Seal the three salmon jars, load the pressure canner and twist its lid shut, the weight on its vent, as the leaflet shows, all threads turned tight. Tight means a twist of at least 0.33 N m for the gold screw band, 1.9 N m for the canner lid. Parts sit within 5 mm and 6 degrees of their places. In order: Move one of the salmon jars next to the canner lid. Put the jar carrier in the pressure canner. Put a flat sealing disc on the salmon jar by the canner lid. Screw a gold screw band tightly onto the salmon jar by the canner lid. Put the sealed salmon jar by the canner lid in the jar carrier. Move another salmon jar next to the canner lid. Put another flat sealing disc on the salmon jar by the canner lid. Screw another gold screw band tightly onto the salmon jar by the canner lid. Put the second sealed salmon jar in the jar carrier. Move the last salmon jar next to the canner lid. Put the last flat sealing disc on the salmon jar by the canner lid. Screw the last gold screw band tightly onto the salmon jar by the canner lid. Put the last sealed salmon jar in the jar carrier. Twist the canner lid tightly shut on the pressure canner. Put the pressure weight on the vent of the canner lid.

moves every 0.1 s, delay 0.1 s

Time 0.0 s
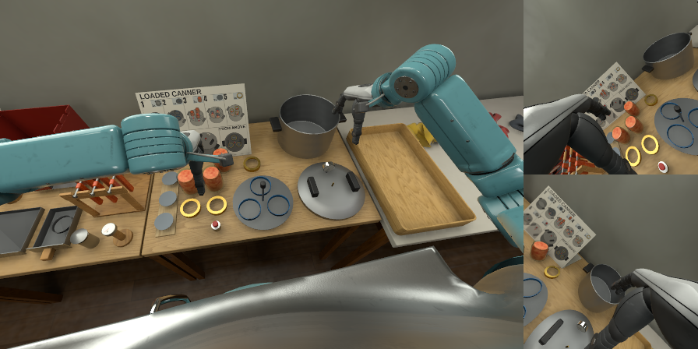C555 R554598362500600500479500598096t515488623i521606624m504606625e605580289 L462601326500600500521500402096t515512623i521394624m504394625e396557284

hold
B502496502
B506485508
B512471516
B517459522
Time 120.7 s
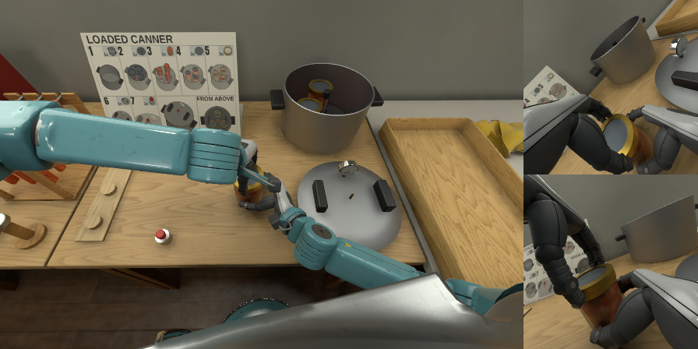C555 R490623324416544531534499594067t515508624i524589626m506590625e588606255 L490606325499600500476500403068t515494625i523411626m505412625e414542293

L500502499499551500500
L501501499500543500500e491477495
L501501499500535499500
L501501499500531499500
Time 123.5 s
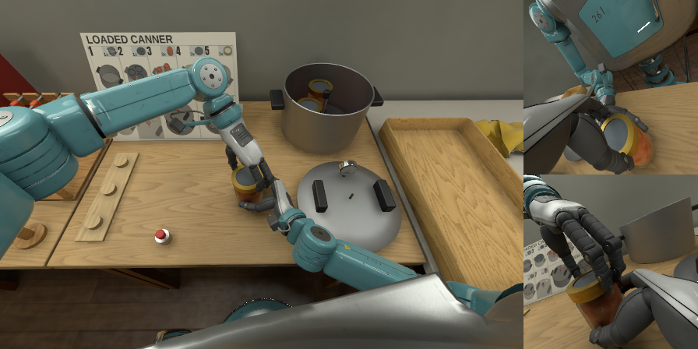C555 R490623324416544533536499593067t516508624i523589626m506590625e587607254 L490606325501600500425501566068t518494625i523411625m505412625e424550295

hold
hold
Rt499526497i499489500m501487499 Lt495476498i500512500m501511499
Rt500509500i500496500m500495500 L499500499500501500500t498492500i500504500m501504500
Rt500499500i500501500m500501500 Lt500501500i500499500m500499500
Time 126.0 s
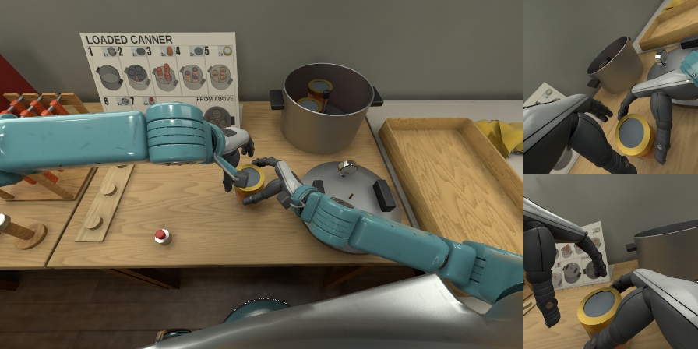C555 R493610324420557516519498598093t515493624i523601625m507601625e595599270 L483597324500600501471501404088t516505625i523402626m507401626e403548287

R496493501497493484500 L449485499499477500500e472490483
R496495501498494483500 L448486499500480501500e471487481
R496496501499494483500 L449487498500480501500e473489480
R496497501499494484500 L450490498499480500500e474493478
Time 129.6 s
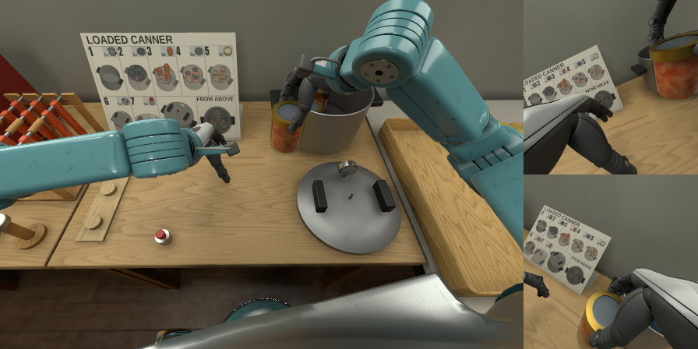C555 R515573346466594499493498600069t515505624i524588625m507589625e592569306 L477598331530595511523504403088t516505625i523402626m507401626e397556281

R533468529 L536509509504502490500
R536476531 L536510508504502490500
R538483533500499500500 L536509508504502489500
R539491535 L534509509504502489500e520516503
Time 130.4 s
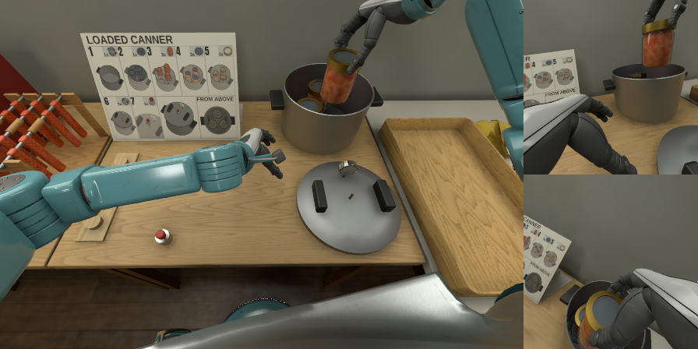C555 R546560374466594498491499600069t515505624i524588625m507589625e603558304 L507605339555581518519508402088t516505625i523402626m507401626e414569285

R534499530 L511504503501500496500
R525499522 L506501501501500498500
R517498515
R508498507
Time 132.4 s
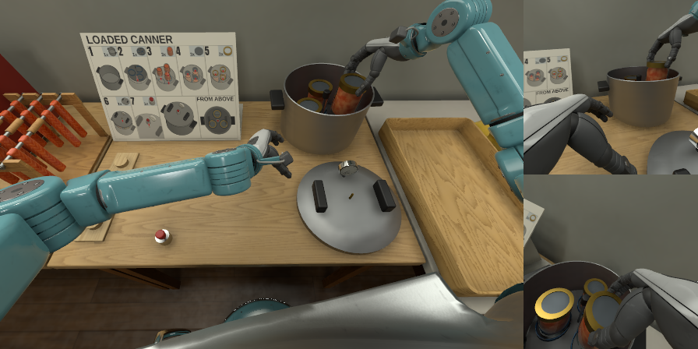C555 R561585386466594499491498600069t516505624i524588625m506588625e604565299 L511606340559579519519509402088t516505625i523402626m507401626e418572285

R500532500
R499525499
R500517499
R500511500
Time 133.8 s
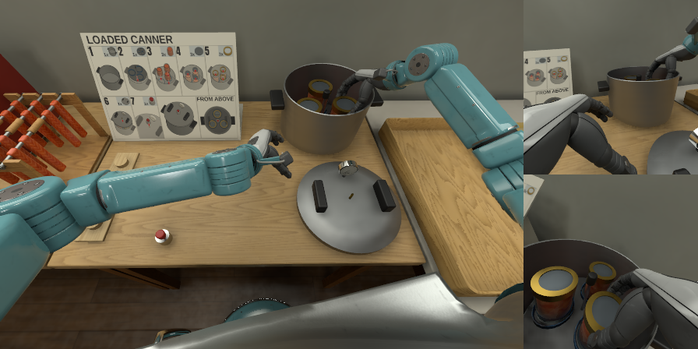C555 R561602387466594498490498600072t516502624i524589625m506590625e604572296 L511606340559578519519509402088t516505625i523402626m507401626e418572285

R500491499t500494500i500506500m500506500
R500481499500500499500i500507500m500507500
R498468496501500496500i500505500m500504500e505485504
R496461490502499492500e508481504
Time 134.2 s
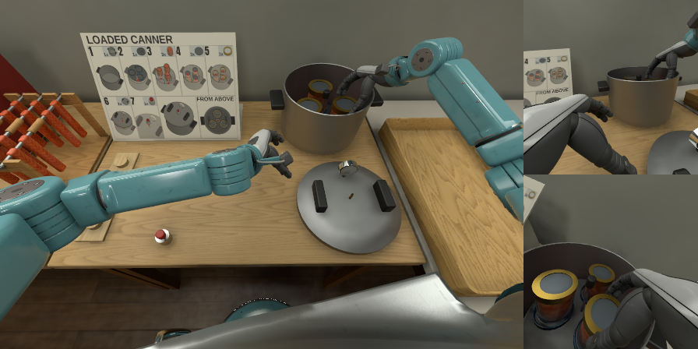C555 R561598386466594499490498600083t516497624i524595625m507595625e604570296 L511606340559578519519509402088t516505625i523402626m507402626e418572285

R494466480503498487500t499500500
R491478470504498484500
R489489463504498483500
R488496459504498483500t500501500
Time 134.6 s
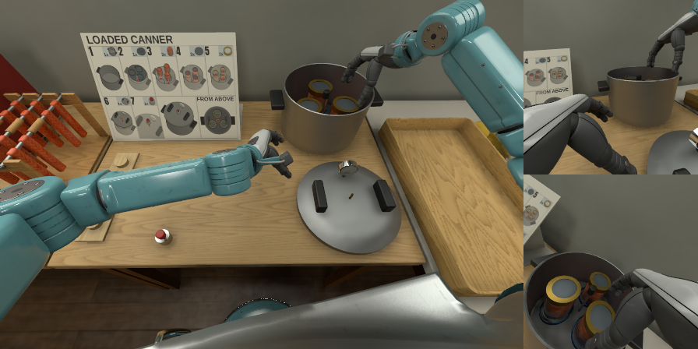C555 R559584378483598503488495599086t515496624i524597625m507597625e608564296 L511606340559578519519509402088t516505625i523402626m507401626e418572285

R487499458504498482500
R487500458505498482500
R488501460505498484500
R489501464504498485500
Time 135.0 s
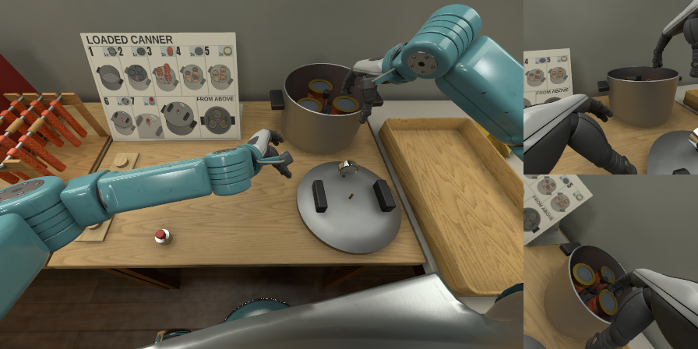C555 R555583361509599510484491598085t515497624i524597625m507597625e612562293 L511606340559578519519509402088t516505625i523402626m507402626e418572285

R492501472502498488500
R494501481501499492500
R497501490
R499500497500500499500 L500500500
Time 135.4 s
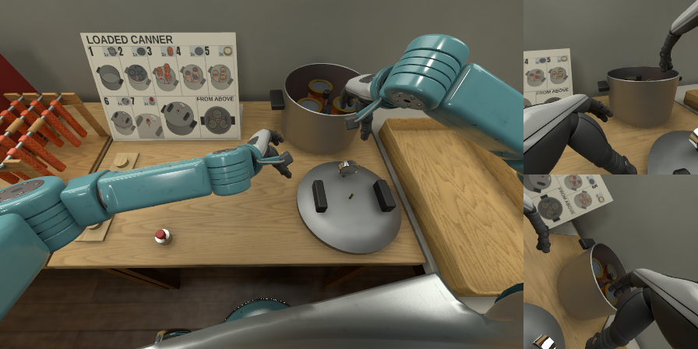C555 R552584349526595515480490597085t515497624i524597625m507597625e610563294 L511606340559578519519509402088t516505625i523402626m507401626e418572285

hold
hold
Lm500501500
Lt500502499i498498499m499516497
Lt500504499i495495499m498541483
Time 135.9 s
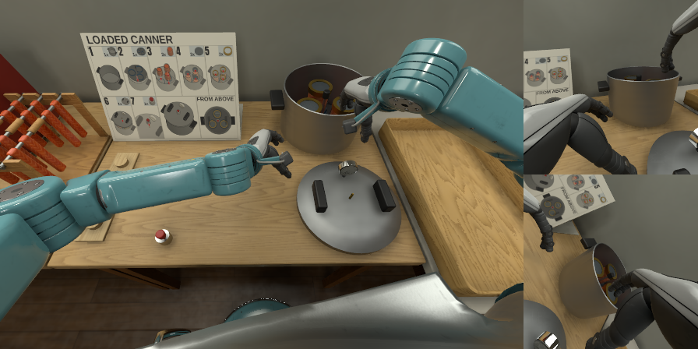C555 R552584348527595515480490597085t515497624i524597625m507597625e610564295 L511606340559578519519509402088t516505625i523402626m507402626e418572285

Lt500506499i493493499m499548464
Lt500506499i494495499m501537454
hold
hold
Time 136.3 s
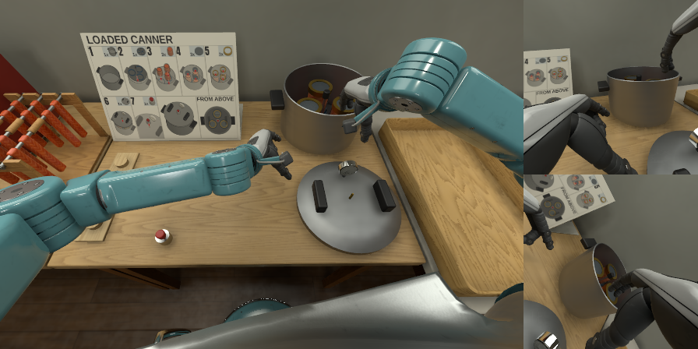C555 R552584348526595515480490597085t515497624i524597625m507597625e610564295 L511606340559578519519509402072t515510624i517394624m505452592e418572285

Lm500501494
hold
Ri499500500m500499500
Rt500498500i497503500m499486498
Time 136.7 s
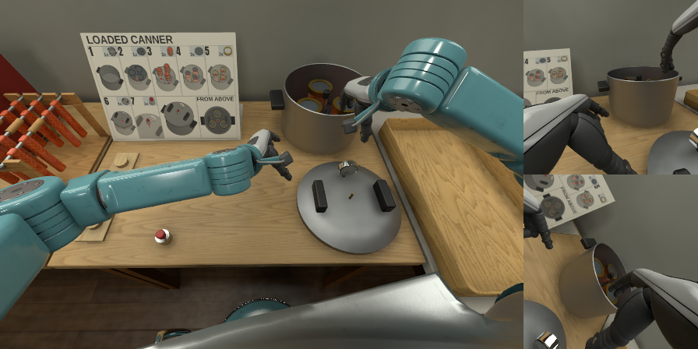C555 R552584348526595515480490597085t515497624i524597625m507597625e610564295 L511606340559578519519509402071t515512623i516395624m506457574e418572285

Rt500494500i495506500m498460482
Rt500492499i493507499m499453463
Rt500493499i494505499m501464453
hold
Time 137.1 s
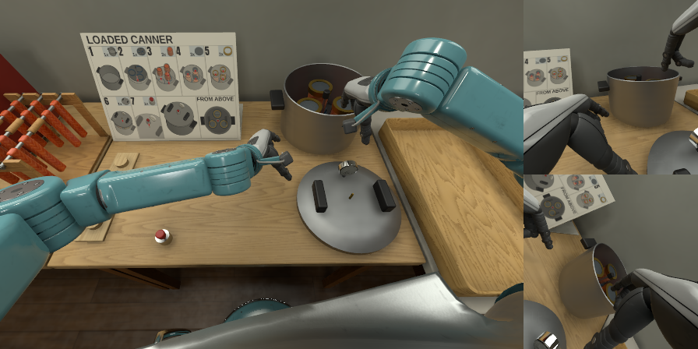C555 R552584348526595515480490597073t515490624i518604625m505552600e610564295 L511606340559578519519509402071t515512623i516395624m506457574e418572285

hold
Rm500499495
hold
hold
hold
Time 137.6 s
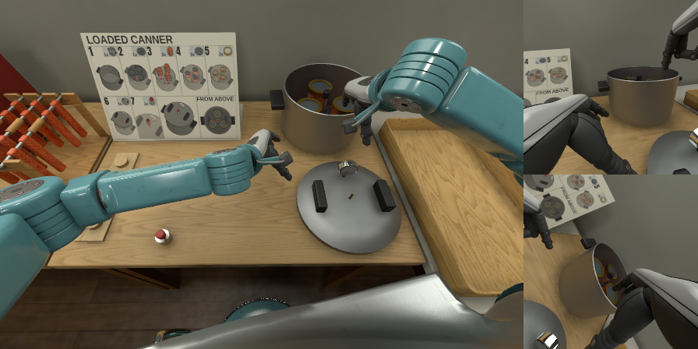C555 R552584348526595515480490597072t515488623i515605624m506544574e610564295 L511606340559578519519509402071t515512623i516395624m506457574e418572285

B499500499
B493501489
B482503471
B472505456
B467506449
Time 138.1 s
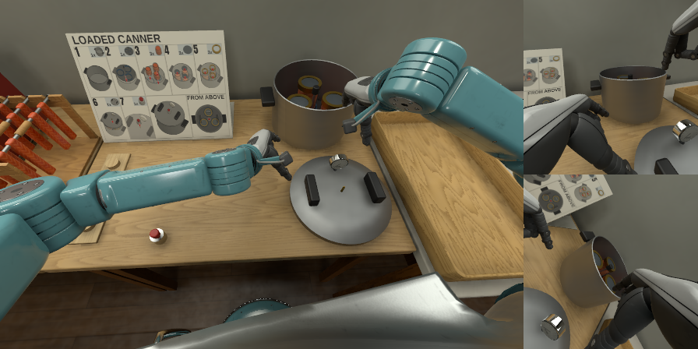C556 R552584348527595515480490598072t515488623i515605624m506544574e608564298 L511606340559578519519509402071t515512623i516395624m506457574e416572284

B469506452
B478504465
B490502485
hold
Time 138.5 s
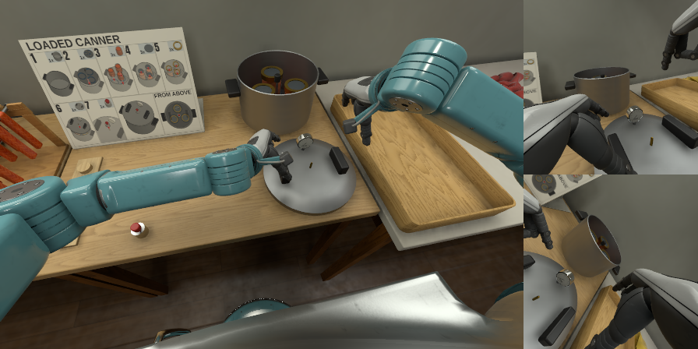C555 R552583348526595516480490597072t515488623i515605624m506544574e609564297 L511606340559579519519510402071t515512623i516395624m506457574e417573286

hold
hold
hold
hold
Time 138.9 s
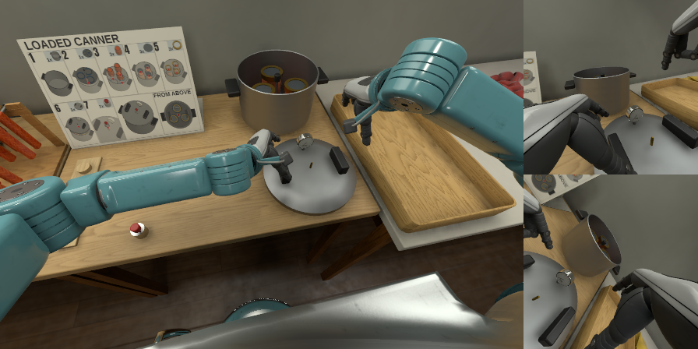C555 R552584348526595515480490597072t515488623i515605624m506544574e610564295 L511606340559578519519509402071t515512623i516395624m506457574e418572285

hold
hold
hold
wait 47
R501515500t500504501i500496501 L501509500
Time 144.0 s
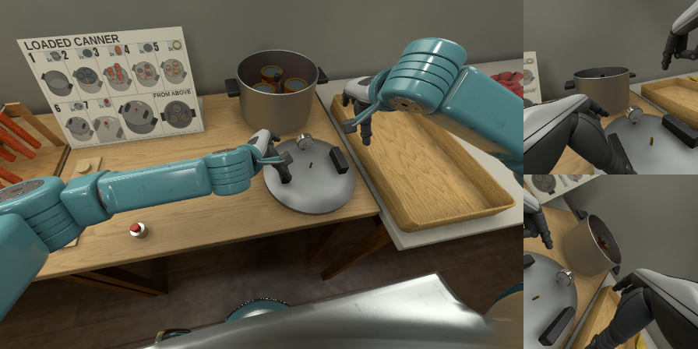C555 R552584348526595515480490597072t515488623i515605624m506544574e610564295 L511606340559578519519509402071t515512623i516395624m506457574e418572285

R501531499499501500500t500502501i500499501 L502518500
R502541499 L502522499499500500500
R501543499 L501520500
R501545499500500499500 L500516500
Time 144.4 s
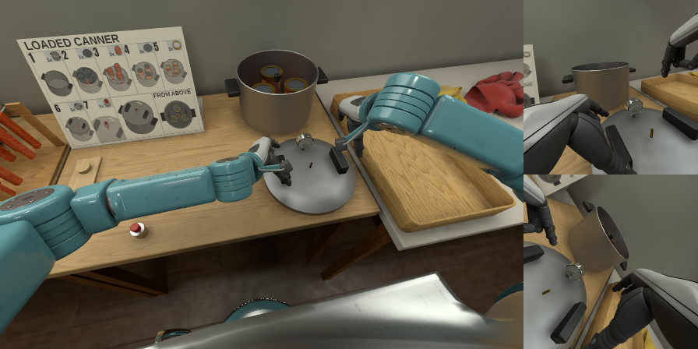C555 R552597348527595514481491598069t515490624i515604624m506544574e611567291 L512613340559579518519508402071t515512623i516395624m506457574e419576283

R501544500 L500512500
R500538500500500500500 L500508500e500501499
R500529499 L500507500
R500520499 L500504500
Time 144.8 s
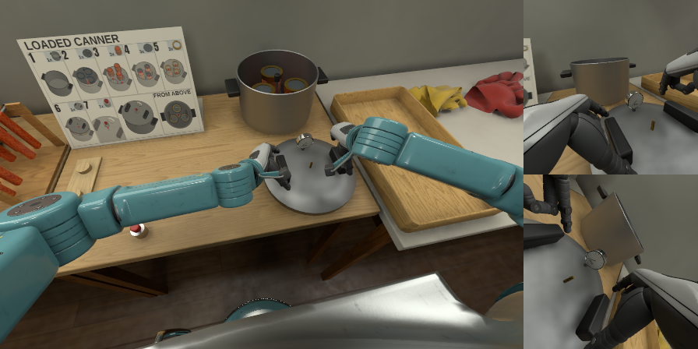C555 R553614348527595514481491598069t515490624i515604624m506544574e611573287 L512618340559579518519509402071t515512623i516395624m506457574e419578282

R500513500
R500506501
hold
hold
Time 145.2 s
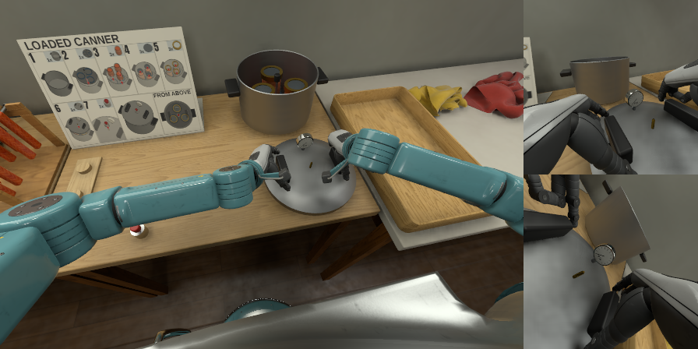C555 R553619348527595514481491598069t515490624i515604624m506544574e611575285 L512619340559579518519508402071t515512623i516395624m506457574e420578282

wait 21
Rt500502501i500498501 Lt500498501
Rt500508501i500490501 Lt500490501i500506501
Rt500514501i500484501 Lt500484501i500511501
Rt500512500 Lt500487501i500511501
Rt501501501i500501500 Lt500500501
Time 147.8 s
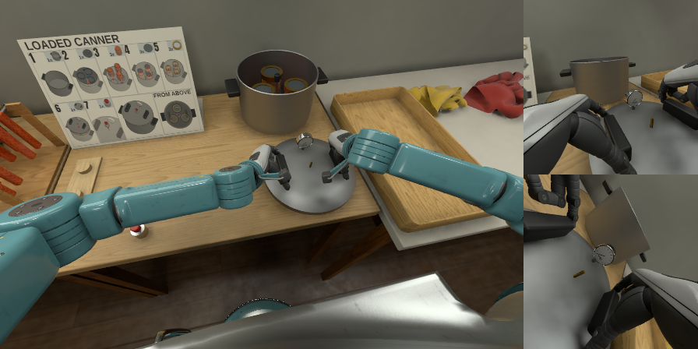C555 R553619348527595514481491598062t514493623i515596625m506544574e611575285 L512619340559579518519508402063t514507623i516402625m506457574e420579282

Rt501511503i500486503m500500498 Lt501491503i500514503m500500499
Rt500520502i501473502m500500497 Lt500480502i500525502m500500497
R500500499t501532501i502466499m500500497 Lt501468501i501533499
R500501499i502468498m500500497 Lm500500497
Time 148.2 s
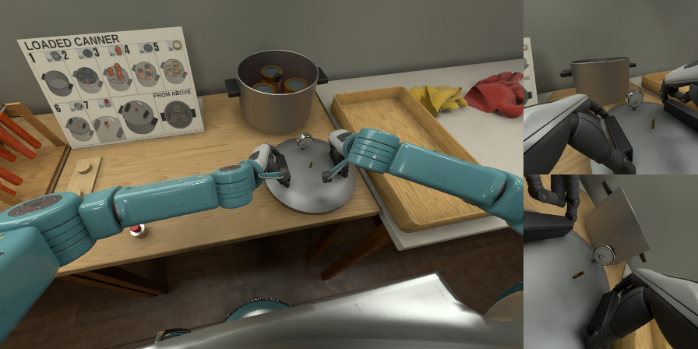C555 R553618348527595514481491598054t515499626i515592626m506544572e611575285 L512619340559579519519509402054t515500626i516407626m506457572e420578282

Rm500500497 Lt502471500i502533498m500500497
Rm500500497 Lm500500497
Rm500500497 Lt501472500m500500497
Lm500500497
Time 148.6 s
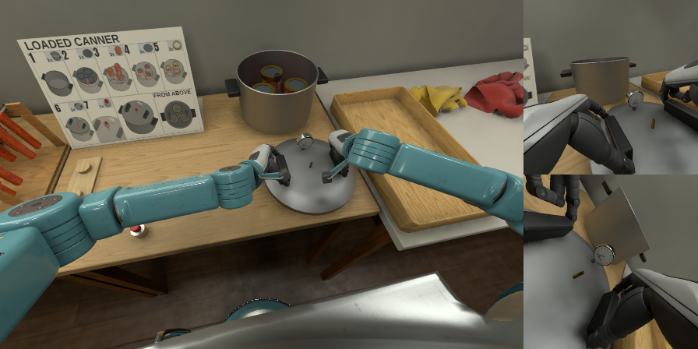C555 R553618348527595514481491598051t515501626i515591626m506544568e611575285 L512619340559579519519509402051t515498626i516408626m506456569e420578282

Rm500500497
R500498501 L501498500m500500497
R500489502500498500500m501500497 L501489498500498500500
R499477504500495500500 L501477496500496500500
R499463505500493500500e506480508 L502463495500493499500m500499498e503489508
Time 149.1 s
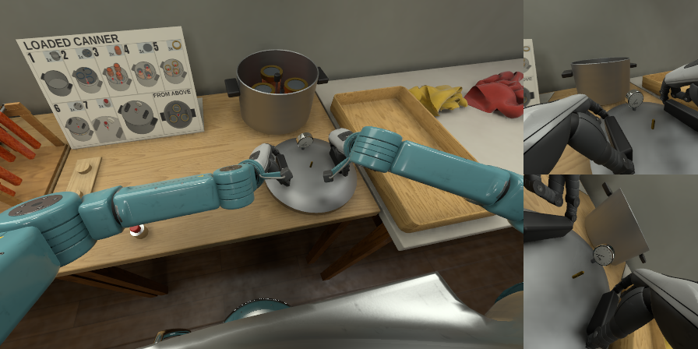C556 R553616348527595514479491597052t516501626i516591626m506544564e611574285 L512616339558579520521509403051t515498626i515408626m506456565e420578282

R498454505500492500500m500501499 L502455493500492499500e506485511
R498451505500491500500 L502452493501492500500e509485512
R498452506500491500500 L502453493500491500500e512485512
R497454506500491500500 L503454493500491500500e516483512
